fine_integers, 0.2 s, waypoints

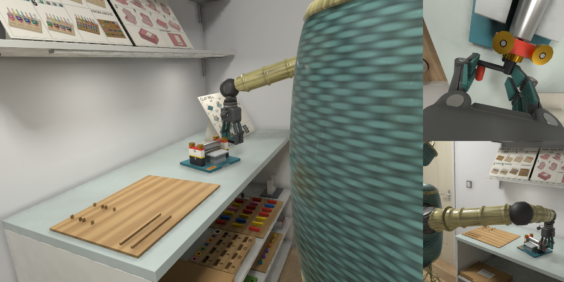R 824 -378 83, 0 0 -100, 100 7 0, 64. Base. Camera -103 480 395, 76 -60 -24, -63 -77 -7
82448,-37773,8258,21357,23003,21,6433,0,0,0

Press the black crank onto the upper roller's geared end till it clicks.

82424,-37509,8092,21313,23119,11,5464,0,0,0
